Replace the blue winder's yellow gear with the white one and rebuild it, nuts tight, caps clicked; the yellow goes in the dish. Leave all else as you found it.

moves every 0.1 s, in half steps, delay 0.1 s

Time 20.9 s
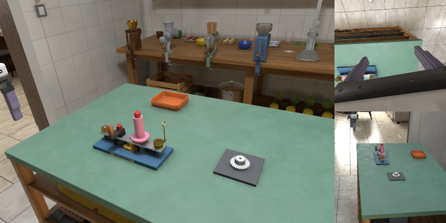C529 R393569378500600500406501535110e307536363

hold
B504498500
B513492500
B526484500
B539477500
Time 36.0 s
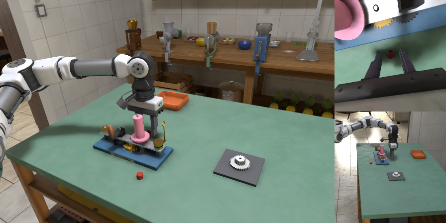C529 R479609415500600500413500549042e388556421

R495418455500480500500
R493418449500478500500
R493420448500476500500e499442484
R494420447498474501500
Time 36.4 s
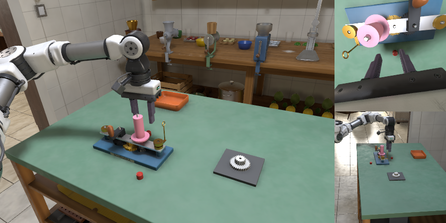C529 R478591405500600501406500534042e388545418

R494422445498474501500
R493430443500474500500
R494460453500478500500
R497504472
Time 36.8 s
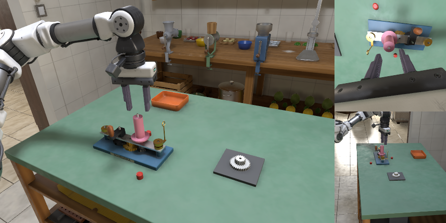C529 R476578393500600501401500516042e389535414

R499526490497496499500
R499520498
hold
hold
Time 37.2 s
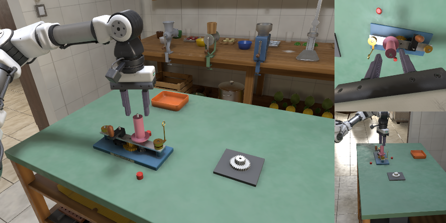C529 R476581392501600499401501515042e388536415

hold
R499520503500500500496
R499538503
R498542501
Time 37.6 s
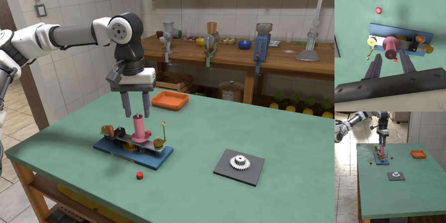C529 R476585392501600499401501515038e388538416

R500532500
R500518500
hold
hold
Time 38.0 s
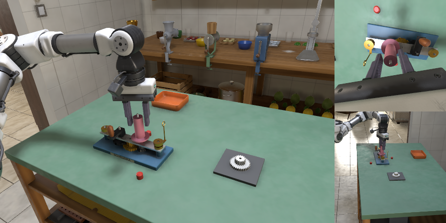C529 R476590392501600499401501515038e388540416

hold
R500500500503500501462
hold
R500500500500500500500
hold
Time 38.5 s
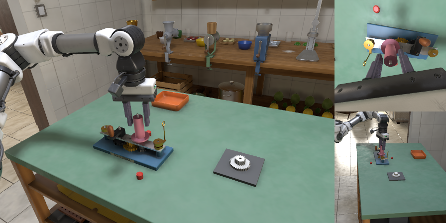C529 R476590392500600500401500515038e388539416

hold
hold
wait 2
R500490500
R500472500
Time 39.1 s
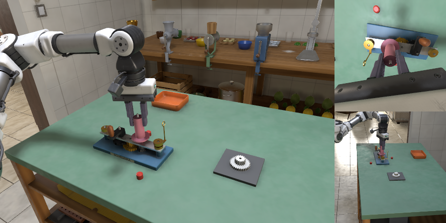C529 R476590392500600500401500515025e388539416

R500446500
R499418498
R499398498
R500392500e509452476
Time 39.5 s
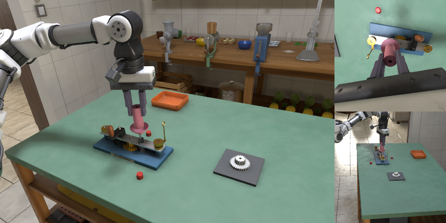C529 R476576392501600500401500515025e389533413

R516414509e521458480
R539452522
R563498535
R574538544
